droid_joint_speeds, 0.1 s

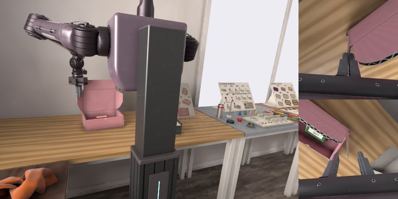R joints 109 7 -118 75 -68 25 -65, 549 -21 1042, 0 4 -100, 69 -72 -2, 40. L joints 106 42 -121 88 -69 14 -82, 535 255 999, 0 -4 -100, -61 -79 3, 2. Torso joints 814. Base. Camera -650 268 1261, 89 -39 -23, -38 -92 6

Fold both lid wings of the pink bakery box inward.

[-0.17, -0.05, -0.06, -0.09, 0.10, -0.10, 0.04, 0.84, 0.00, 0.00, 0.00, 0.00, 0.00, 0.00, 0.00, 1.00, 0.000, 0.000, 0.000, 0.00]
